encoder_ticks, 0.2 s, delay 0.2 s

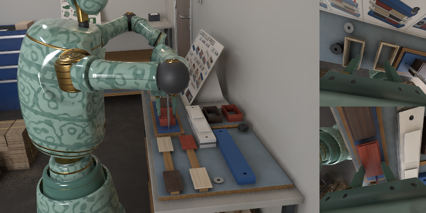R joints 108 33 -95 126 123 -104 37, 403 -98 77, 0 0 -100, 100 -3 0, 47. L joints 118 58 -107 131 120 -96 101, 412 225 76, 0 -1 -100, -1 -100 1, 66. Torso joints 199. Base. Camera 279 -1198 572, 8 92 -39, 99 -11 -5
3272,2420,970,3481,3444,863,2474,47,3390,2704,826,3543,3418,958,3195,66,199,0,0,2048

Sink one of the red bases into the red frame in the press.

3272,2420,969,3481,3444,863,2474,62,3390,2704,826,3543,3418,958,3195,66,199,0,0,2048
